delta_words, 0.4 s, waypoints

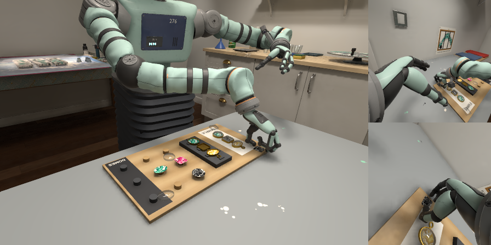R 224 308 527, 0 100 0, 70 0 -72, 16, tips 14 19 90, 14 60 92, 5 36 63. L 278 111 705, -67 60 -43, -46 13 88, 81, tips 13 10 103, 18 -89 104, 3 -89 105. Camera 316, 1 40 91, 100 -4 0

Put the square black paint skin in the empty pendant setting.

R down 4 tipaway 0 close 6t501505500i500499500m500500500 L left 1 tipaway 0
